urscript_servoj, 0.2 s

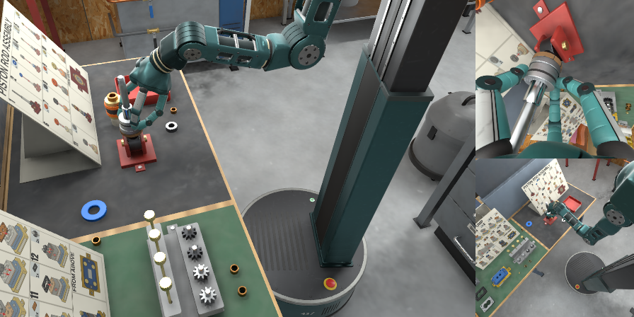R joints -13 4 103 -20 -61 -109, 527 113 968, 37 39 -84, -73 69 0, 32, tips 0 -56 153, 7 4 152, -7 4 152. Torso joints 825. Camera 340 833 1609, -6 -68 -73, -100 4 4
servoj([-0.2250, 0.0639, 1.7969, -0.3575, -1.0610, -1.9026])
rq_move(200)
set_thumb([0.000, -0.056, 0.153])
set_index([0.007, 0.004, 0.152])
set_middle([-0.007, 0.004, 0.152])
set_torso([0.825])

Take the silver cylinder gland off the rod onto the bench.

servoj([-0.2258, 0.0636, 1.7964, -0.3582, -1.0606, -1.9015])
rq_move(226)
set_thumb([0.000, -0.046, 0.153])
set_index([0.003, 0.002, 0.151])
set_middle([-0.002, 0.001, 0.149])
